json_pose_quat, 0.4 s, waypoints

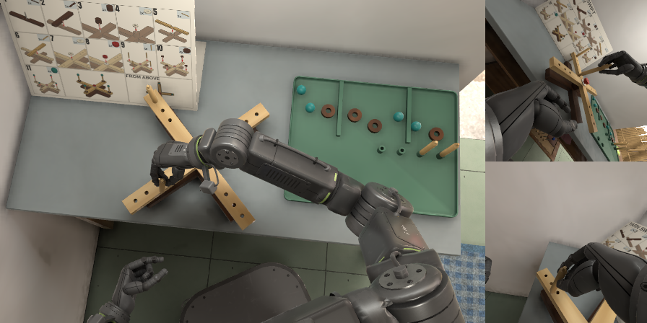R 438 32 178, -22 42 -88, 71 68 15, 0, tips 12 30 104, 20 48 106, 4 37 103, -8 36 47, -18 35 43. L 288 110 107, 1 -100 1, -91 0 41, 8, tips 12 -25 105, 13 -54 106, 6 -37 62, -8 -33 55, -18 -33 50. Base. Camera 186 -37 1130, 23 -10 -97, -40 -92 0
{"right": {"position": [0.438, 0.032, 0.178], "rotation": [0.185, -0.365, -0.899, -0.158], "gripper": 0.000, "thumb": [0.012, 0.030, 0.104], "index": [0.020, 0.048, 0.106], "middle": [0.004, 0.037, 0.103], "ring": [-0.008, 0.036, 0.047], "little": [-0.018, 0.035, 0.043]}, "left": {"position": [0.288, 0.110, 0.107], "rotation": [0.596, 0.592, -0.379, 0.388], "gripper": 0.008, "thumb": [0.012, -0.025, 0.105], "index": [0.013, -0.054, 0.106], "middle": [0.006, -0.037, 0.062], "ring": [-0.008, -0.033, 0.055], "little": [-0.018, -0.033, 0.050]}, "base": [0.000, 0.000, 0.000]}

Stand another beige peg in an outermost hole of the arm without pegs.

{"right": {"position": [0.452, 0.100, 0.166], "rotation": [0.188, -0.322, -0.915, -0.157], "thumb": [0.016, 0.042, 0.100], "index": [0.018, 0.037, 0.102], "middle": [0.004, 0.035, 0.102]}, "left": {"position": [0.287, 0.111, 0.107], "rotation": [0.596, 0.591, -0.379, 0.389], "index": [0.012, -0.054, 0.106], "ring": [-0.009, -0.033, 0.055]}}
